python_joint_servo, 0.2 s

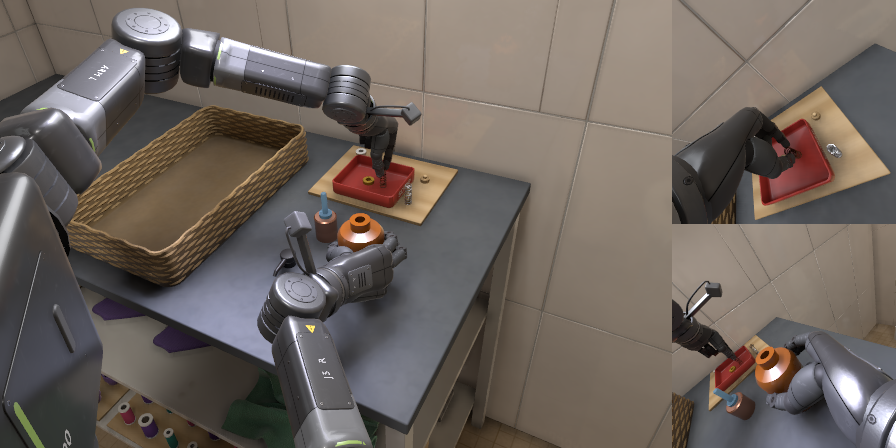R joints 57 -9 -89 84 -11 -55 146, 421 319 894, 15 90 -42, 99 -16 0, 64, tips 15 8 124, 24 87 125, 6 88 126, -10 43 56, -22 42 51. L joints 107 68 -122 85 58 -59 81, 527 541 877, 0 0 -100, -64 -76 0, 4, tips 15 -33 124, 16 -58 126, 6 -45 62, -10 -43 56, -22 -42 51. Torso joints 271. Base. Camera 261 -326 1472, 15 77 -63, 97 -24 -7
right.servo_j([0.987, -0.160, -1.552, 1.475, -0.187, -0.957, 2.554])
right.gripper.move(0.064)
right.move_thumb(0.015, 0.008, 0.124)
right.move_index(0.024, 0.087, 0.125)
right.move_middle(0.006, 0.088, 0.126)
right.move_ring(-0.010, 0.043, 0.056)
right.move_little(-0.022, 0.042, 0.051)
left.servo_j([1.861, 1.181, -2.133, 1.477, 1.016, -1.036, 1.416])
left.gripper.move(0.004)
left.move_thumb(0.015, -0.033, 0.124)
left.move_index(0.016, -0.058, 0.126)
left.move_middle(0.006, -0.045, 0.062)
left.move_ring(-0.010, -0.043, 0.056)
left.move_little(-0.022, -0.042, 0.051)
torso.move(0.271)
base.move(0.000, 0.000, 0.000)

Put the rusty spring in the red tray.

right.servo_j([0.985, -0.160, -1.552, 1.472, -0.188, -0.955, 2.556])
right.gripper.move(0.049)
right.move_thumb(0.018, 0.056, 0.110)
right.move_index(0.022, 0.063, 0.122)
right.move_middle(0.005, 0.062, 0.121)
right.move_ring(-0.011, 0.043, 0.055)
right.move_little(-0.022, 0.041, 0.051)
left.servo_j([1.861, 1.181, -2.133, 1.475, 1.017, -1.036, 1.414])
left.gripper.move(0.006)
left.move_thumb(0.015, -0.031, 0.124)
left.move_index(0.016, -0.060, 0.126)
left.move_little(-0.021, -0.041, 0.051)
